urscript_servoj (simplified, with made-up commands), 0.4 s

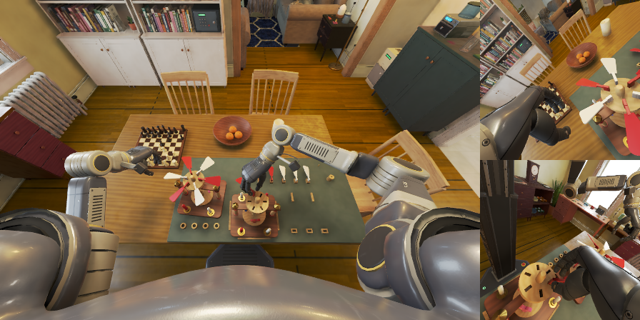R joints 39 61 -97 87 106 -76 -66, 332 -53 284, -27 -3 -96, -39 92 8, 16, tips 15 31 125, 24 63 126, 6 62 125, -10 40 66, -21 40 59. L joints 100 33 -81 112 45 -77 -14, 414 341 318, 0 0 -100, -98 18 0, 36, tips 15 -21 125, 24 -72 126, 6 -72 125, -10 -40 66, -21 -39 60. Torso joints 775. Base. Head 0 58. Camera 102 0 872, 53 0 -85, 0 -100 0
right: servoj([0.6786, 1.0700, -1.7012, 1.5184, 1.8463, -1.3314, -1.1448])
right: rq_move(212)
right: set_thumb([0.015, 0.031, 0.125])
right: set_index([0.024, 0.063, 0.126])
right: set_middle([0.006, 0.062, 0.125])
right: set_ring([-0.010, 0.040, 0.066])
right: set_little([-0.021, 0.040, 0.059])
left: servoj([1.7396, 0.5846, -1.4137, 1.9548, 0.7923, -1.3482, -0.2399])
left: rq_move(159)
left: set_thumb([0.015, -0.021, 0.125])
left: set_index([0.024, -0.072, 0.126])
left: set_middle([0.006, -0.072, 0.125])
left: set_ring([-0.010, -0.040, 0.066])
left: set_little([-0.021, -0.039, 0.060])
set_torso([0.775])
set_base([0.000, 0.000, 0.0000])
set_head([-0.0008, 1.0124])

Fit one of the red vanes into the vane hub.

right: servoj([0.6585, 1.1270, -1.7114, 1.6387, 1.7305, -1.2837, -1.0893])
right: rq_move(185)
right: set_thumb([0.015, 0.026, 0.125])
right: set_index([0.024, 0.067, 0.126])
right: set_middle([0.006, 0.068, 0.125])
left: set_little([-0.022, -0.040, 0.059])
set_base([0.000, 0.000, 0.0001])
